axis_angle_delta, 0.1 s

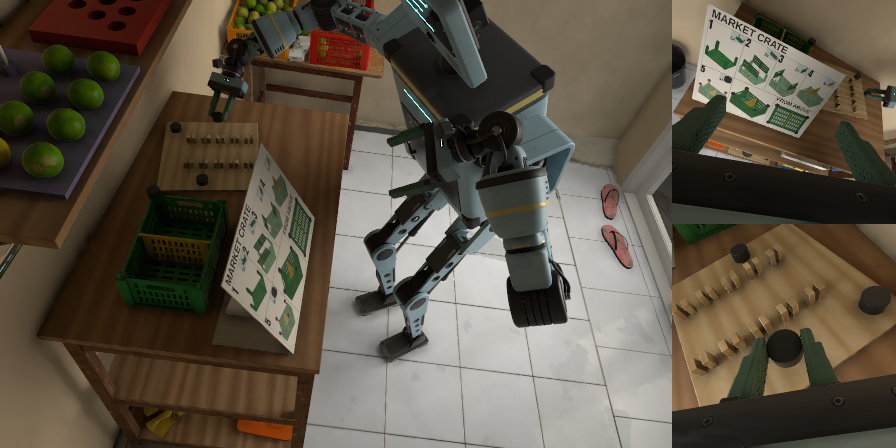R 527 -500 68, 57 58 -59, 72 -70 0, 33. L 366 209 444, 66 -45 -61, -42 -89 20, 110. Base. Camera 847 789 1145, -34 -54 -77, -90 43 10

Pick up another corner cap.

right position: 0.4 1.4 4.9; rotation: 0.00 0.00 1.00 1.0; gripper: 2.3
left position: 0.0 0.0 0.0
